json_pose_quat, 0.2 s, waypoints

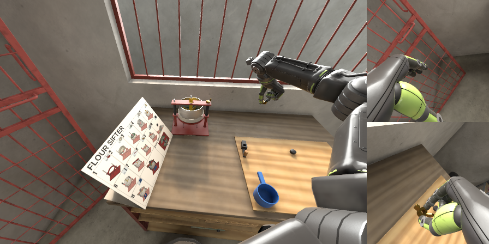R 501 -588 270, 2 -1 -100, -12 -99 1, 3, tips 15 35 124, 16 61 126, 7 44 66, -10 42 59, -22 41 53. L 375 343 416, 1 0 -100, -98 -17 -1, 96, tips 15 12 123, 21 -106 124, 4 -106 125, -13 -107 122, -28 -104 102. Base. Head -19 42. Camera 102 -29 639, 70 -24 -67, -33 -94 0
{"right": {"position": [0.501, -0.588, 0.270], "rotation": [0.003, 0.998, -0.060, 0.009], "gripper": 0.003, "thumb": [0.015, 0.035, 0.124], "index": [0.016, 0.061, 0.126], "middle": [0.007, 0.044, 0.066], "ring": [-0.010, 0.042, 0.059], "little": [-0.022, 0.041, 0.053]}, "left": {"position": [0.375, 0.343, 0.416], "rotation": [0.003, -0.766, 0.642, -0.005], "gripper": 0.096, "thumb": [0.015, 0.012, 0.123], "index": [0.021, -0.106, 0.124], "middle": [0.004, -0.106, 0.125], "ring": [-0.013, -0.107, 0.122], "little": [-0.028, -0.104, 0.102]}, "base": [0.000, 0.000, 0.000], "head": [-0.335, 0.732]}

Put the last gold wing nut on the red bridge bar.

{"right": {"position": [0.502, -0.588, 0.270], "rotation": [0.004, 0.998, -0.060, 0.009], "gripper": 0.000, "thumb": [0.016, 0.041, 0.122], "index": [0.017, 0.055, 0.124], "little": [-0.022, 0.041, 0.052]}, "left": {"position": [0.375, 0.343, 0.415], "rotation": [0.004, -0.766, 0.642, -0.005]}, "base": [0.008, 0.021, 0.120]}
